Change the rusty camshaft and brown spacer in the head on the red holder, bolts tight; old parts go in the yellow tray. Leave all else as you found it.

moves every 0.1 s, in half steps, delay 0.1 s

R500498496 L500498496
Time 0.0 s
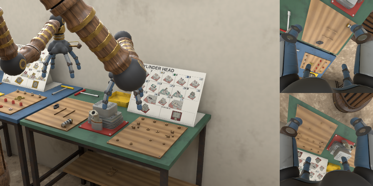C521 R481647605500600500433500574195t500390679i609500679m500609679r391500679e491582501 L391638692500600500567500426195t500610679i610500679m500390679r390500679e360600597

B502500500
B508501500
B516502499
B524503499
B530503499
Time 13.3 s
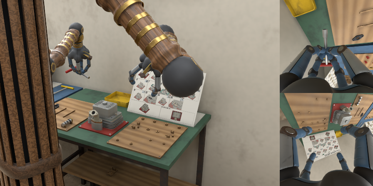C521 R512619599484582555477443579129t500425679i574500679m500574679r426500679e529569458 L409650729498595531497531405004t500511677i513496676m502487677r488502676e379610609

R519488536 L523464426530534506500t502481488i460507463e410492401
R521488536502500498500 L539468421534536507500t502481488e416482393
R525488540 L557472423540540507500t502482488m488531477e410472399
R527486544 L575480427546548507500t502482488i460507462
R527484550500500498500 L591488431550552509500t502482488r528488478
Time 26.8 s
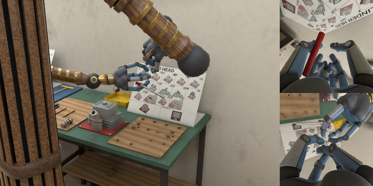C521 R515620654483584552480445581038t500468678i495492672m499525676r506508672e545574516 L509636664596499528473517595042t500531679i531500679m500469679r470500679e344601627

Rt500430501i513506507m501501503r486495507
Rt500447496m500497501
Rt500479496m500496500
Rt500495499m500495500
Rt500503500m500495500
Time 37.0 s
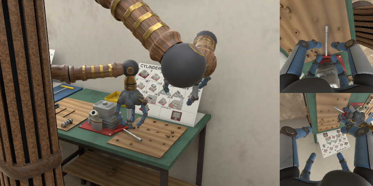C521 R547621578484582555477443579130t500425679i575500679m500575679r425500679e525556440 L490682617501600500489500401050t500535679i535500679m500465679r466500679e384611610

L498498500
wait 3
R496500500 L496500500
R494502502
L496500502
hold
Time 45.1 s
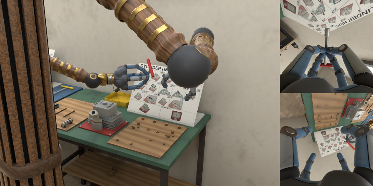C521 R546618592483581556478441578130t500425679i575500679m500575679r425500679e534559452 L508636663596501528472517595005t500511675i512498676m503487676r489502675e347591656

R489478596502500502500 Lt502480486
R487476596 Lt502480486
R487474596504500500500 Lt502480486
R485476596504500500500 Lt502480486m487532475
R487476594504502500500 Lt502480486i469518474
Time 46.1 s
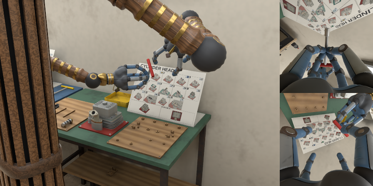C521 R534609642480579558479439576130t500425679i575500679m500575679r425500679e551564497 L508637664596501528473517595005t500511675i512498676m503487676r489502675e347591656

R420512517e482530526 Lt502480486
R430520515502500500500e480530524 L498498498t502480486i469519474
R444526519e482526524 Lt503480486
R460530521e484522526 Lt503480486
R476530522e486518524 Lt503480486m485532474
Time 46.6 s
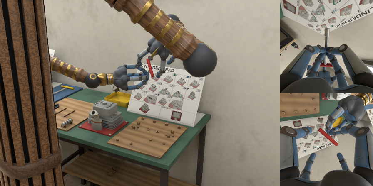C521 R517615648480579558479438576130t500425679i575500679m500575679r425500679e547571505 L508637664596500528473517595005t500511675i512498676m503487676r489502675e347591656

R484530520e490514522 Lt503480486
R490524516e492510518 Lt503480486
R494514510e494506512 Lt503480486
R496504502e498502506 Lt503480486i469520474
Re500500502 Lt503480486m484532474
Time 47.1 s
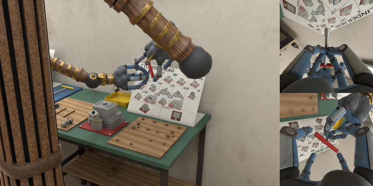C521 R515621653480578559479438576130t500425679i575500679m500575679r425500679e545574509 L508637664596500528473517595005t500511675i512498676m503487676r489502675e347591656

Lt503480486
Lt503480486
R498500498 Lt503480486
Lt503480486
Lt503480486
Lt503480486m483532474
Lt503480486
Lt503480486
R500498496 Lt503480486
Lt503480486
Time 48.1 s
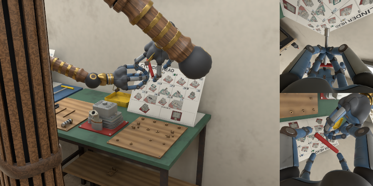C521 R515621653480578559479438576130t500425679i575500679m500575679r425500679e545574508 L508637664596500528473517595005t500511675i512498676m503487676r489502675e347591656

Lt503480486
Lt503480486m482532473
Lt503480486
R496500498502500498500 Lt504480486
R490500500502500494500 Lt504480486
R488500500500500494500 Lt504480486
R492500500500500496500 Lt504480486r526481478
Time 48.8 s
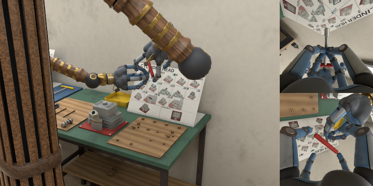C521 R514621653482579559477438575130t500425679i575500679m500575679r425500679e544575509 L508637664596500528473517595005t500511675i512498676m502487676r489502675e347591656

Lt504480486m481532473
Lt504480486
Rt500505500i495500500m500495500r505500500 Lt504480486
Lt504480486
Rt500505500i495500500m500495500r505500500 Lt504480486
Rt500505500i495500500m500495500r505500500 Lt504480486
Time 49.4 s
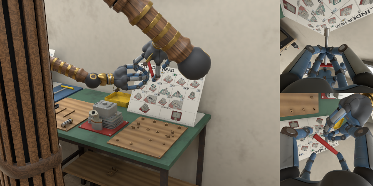C521 R514622653483579559477438575122t500430679i571500679m500571679r429500679e544575509 L508637664596500528473517595005t500511675i512498676m502487676r489502675e347591656

Rt500505500i495500500m500495500r505500500 Lt504480486
Rt500505500i495500500m500495500r505500500 Lt504480486
Rt500505500i495500500m500495500r505500500 Lt504480486
Rt500505500i495500500m500495500r505500500 Lt504480486
Rt500505500i495500500m500495500r505500500 Lt504480486
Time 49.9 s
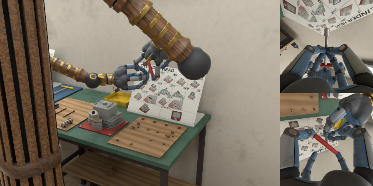C521 R514622653483579559477438575108t500437679i564500679m500565679r435500679e544575509 L508637664596500528473517595005t500511675i512498676m502487676r489502675e347591656

Rt500500499i495500500m499500500r505500500 Lt504480486
Ri495500500r505500500 Lt504480486
Ri495500500r505500500 Lt504480486
Ri495500500r505500500 Lt504480486
Ri495500500m501500500r505500500 Lt504480486
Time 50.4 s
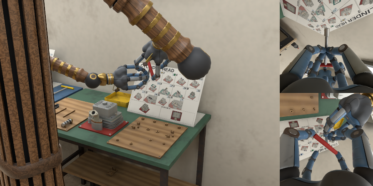C521 R514622653483579559477438575109t500437678i557500679m499565679r443500679e544575509 L508637664596500528473517595005t500511675i512498676m502487676r489502675e347591656

Rt500500501i495500500r505500500 Lt504480486
Ri495500500r505500500 Lt504480486
Ri495500500r505500500 Lt504480486
Ri495500500r505500500 Lt504480486i469520473
Ri495500500r505500500 Lt504480486
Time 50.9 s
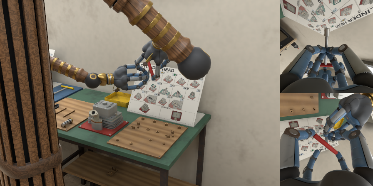C521 R514622653483579559477438575109t500436679i550500679m500565679r450500679e544575509 L508637664596500528473517595005t500511675i512498676m502487676r489502675e347591656

Ri495500500r505500500 Lt504480486
Ri495500500r505500500 Lt504480486
Ri495500500r505500500 Lt504480486m480532473
Ri495500500r505500500 Lt504480486
Ri495500500r505500500 Lt504481486
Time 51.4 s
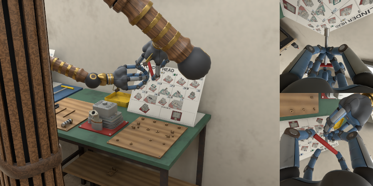C521 R514622653483579559477438575109t500436679i542500679m500565679r457500679e544575509 L508637664596500528473517595005t500511675i512498676m502487676r489502675e347591656

Ri495500500r505500500 Lt504481486
Ri495500500r505500500 Lt504481486
Ri495500500r505500500 Lt505480486
Ri495500500r505500500 Lt505480486
Ri495500500r505500500 Lt505481486
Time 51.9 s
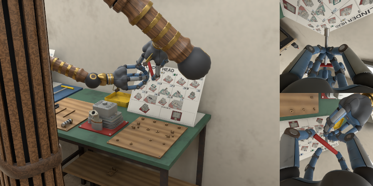C521 R514622653483579559477438575109t500436679i535500679m500565679r465500679e544575509 L508637664596500528473517595005t500512675i512498676m502487676r489502675e347591656

Ri495500500r505500500 Lt505481486
Ri495500500r506500500 Lt505481486
Ri494500500r506500500 Lt505481486
Ri494500500r506500500 Lt505481487
Ri494500500r506500500 Lt505481487
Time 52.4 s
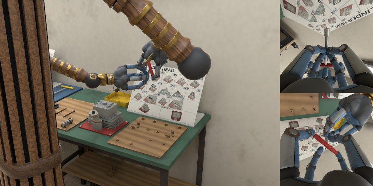C521 R514622653483579559477438575109t500436679i527500679m500565679r473500679e544575509 L508637664596500528473517595005t500512675i512498676m502487676r489502675e347591656

Ri494500500r506500500 Lt505481487
Ri494500500r506500500 Lt505481487
Ri494500500r506500500 Lt505481487
Ri494500500r506500500 Lt505481487
Ri494500499r507500499 Lt505481487i468519473
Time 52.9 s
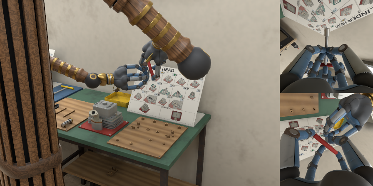C521 R514622653483579559477438575109t500436679i519500680m500565679r481500680e544575509 L508637664596500528473517595005t500512675i512498676m502487676r489502675e347591656

Ri493500499r507500499 Lt505481487
Ri498500499r506500499 Lt505481487
Rt500506499i492500496m500493499r507500496 Lt505481487
Rt500517496i477500485m500476495r522500485 Lt505481487
Rt500528492i465500474m500461489r534500474 Lt505481487
Rt500530491i461500470m500457486r537500470 Lt505481487
Ri462500471 Lt505481487
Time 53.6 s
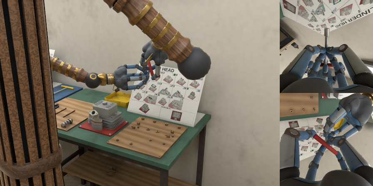C521 R514622653483579559477438575103t500440678i514500678m500562678r488501678e544575509 L508636664596500528473517595005t500512675i512498676m502487676r489502675e347591656

Ri463500471r536499471 Lt505481487
R500496496 Lt505481487
Rr536499472 Lt505481487
Lt505481487
Lt505481487
Lt505481487
Lt505481487
Lt503489493i479508485m492521485r517493488
Lt500499499i498501499m499502499r502499499
Lt500501500i501500500m500499500r499500500
Lt500501500i502500500m500498500r498500500
Lt500502500r498500500
Ri464499472r535500473 Lt500502500i502500500m500498500r497500500
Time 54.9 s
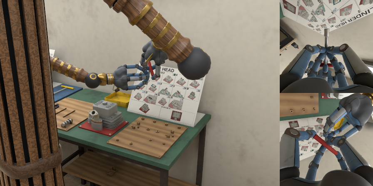C521 R514622653483579559477438575103t500440678i514500678m500562678r488501678e544575509 L508637664596500528473517595010t500514676i515497676m502484676r487501676e347591657

Lt500510501i509501501m499491501r490500501
Lt500513502i514502501m498484501r486499502
Ri464500472m501457485r532500475 Lt500512503i514504502m497483502r487499503
Lt500507502i512505501m497486502r491499502
Rt500524492i464501473m503458485r531502477 Lt500504501i509504501m499497501
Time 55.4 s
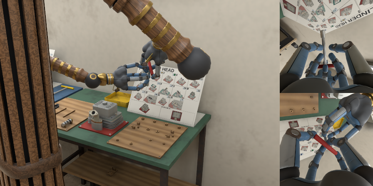C521 R514622653482579559477438575098t500444678i514500678m498561678r491499676e544575509 L508637664596500528473517595040t500528678i530499678m500468678r473501678e347591657

Ri461501470m504462487r530503476 Lm500503500
Rt500511497i461498473m500486496r533502480 L490498494i498500500
Rt500508499m499495501r532502479 L472498488i496499500
Rt500485509i503496503m500520514r489504507 L464498489i495498500
Rt500487510i520494516m501515512r477509517 L476498492i497499500
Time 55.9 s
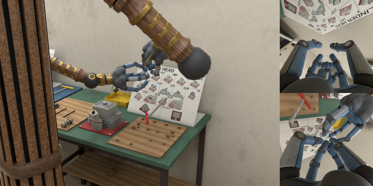C521 R514622653482579559477438575028t500473670i482507660m499521667r519491661e544575509 L504637663596501528472517595042t500530679i533501679m500469678r470500678e344589657

Rt500492507m500511509r477509517
Rm500500502
Rt500505500i502493501m500496500
Rt500506500m500495500
Rt500506500m500495500 L498498498
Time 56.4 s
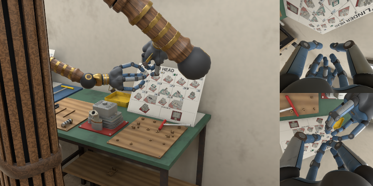C521 R514622653483579559477438575050t500463679i508502680m500533679r492499680e544575509 L503637662596500528473517595042t500530679i531500679m500469678r470500678e343589657

Rt500506500m500495500
Rt500506500m500495500
Rt500506500m500495500
Rt500506500m500495500
Rt500506500m500495500
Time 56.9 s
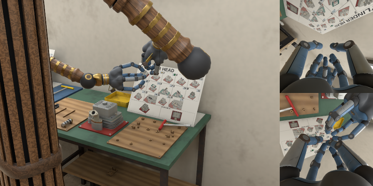C521 R514622653483579559477438575033t500473679i509501680m500526679r492499680e544575509 L503636662596500528473517595042t500530679i531500679m500469678r470500678e343589657

Rt500506500m500495500
Rt500506500m500495500
Rt500506500m500495500
Rt500506500m500494500
Rt500506500m500494500
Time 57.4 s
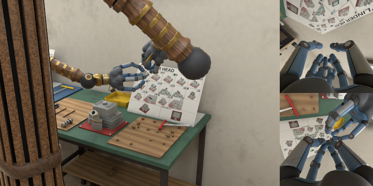C521 R514622653483579559477438575017t500482679i509501680m500519679r492499680e544575509 L503636662596500528473517595042t500530679i531500679m500469678r470500678e343589657

Rt500506500m500494500
Rt500506499m500493499
R500494500t500507499m500492499
R500490504502498500500t500508498m500491498e496504506
R500484510504498498500t500508496i490499495m500489494r509499495e492510508
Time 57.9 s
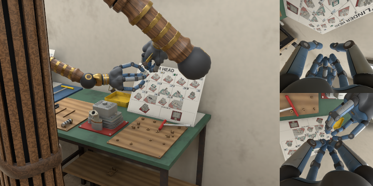C521 R514621653482579559477438575008t500487681i509501680m500515682r491501681e544575509 L503636662596500528473517595042t500530679i531500679m500469678r470500678e343589657

R500478514506498498500t500507496i492499496m500489494r508499495e490510512
R502472518506496498500t500507496i492499496e488512514
R504468520508496498500e484516516
R506464522508496496500e482518518
R508458522510496496500m501490495r507499496e478520520
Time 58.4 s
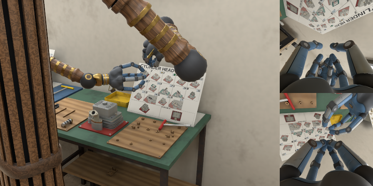C521 R515614659482576563473435571007t500488681i509501680m500514681r491501680e540579513 L503637662596500528473517595042t500530679i531500679m500469678r470500678e343589657

R510456522510494496500t500506496e474524520
R514456522510494496500i493500496e470526520
R518456520512496496500e468526520
R520456516512496496500m501491495e464528521
R522458512512496496500i493499496e460530521
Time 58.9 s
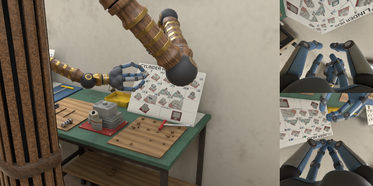C521 R520602665481570569467430563007t500488680i508501680m500514681r492501680e532586518 L503637662596500528473517595042t500530679i531500679m500469678r470500678e343589657

R524460508512496498500t500506497m500491495e458530521
R530466502512496496500e454530519
R532472494510496496500r506499496e452530519
R534478487510496496500i494499496e450530517
R536486481510496496500e448530515
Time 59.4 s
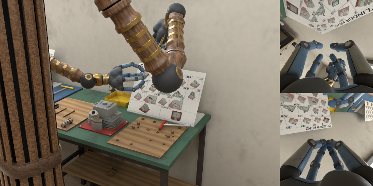C521 R528592666480564574461425554007t500487680i508501680m500514681r491501680e520594523 L503637662596500528473517595042t500530679i531500679m500469678r470500678e343589657

R538496473508498498500e448528513
R540506467506498498500e448526509
R543514457504500496500m501492496e448522507
R547522449t500505497i494500497e450522503
R551532439498504498500e452520501
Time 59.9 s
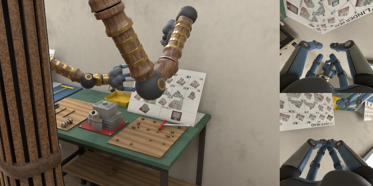C521 R539593658480560577458423549007t500488680i509501679m500514681r491501680e505602525 L503636662596500528473517595042t500530679i531500679m500469678r470500678e343589657

R553542429494506498500e454518497
R553548421492508498500r506499497e458514495
R551552413488510498500i494499497e460514493
R549556407486510500500m500493496e464512493
R541560403486508502500e466510493
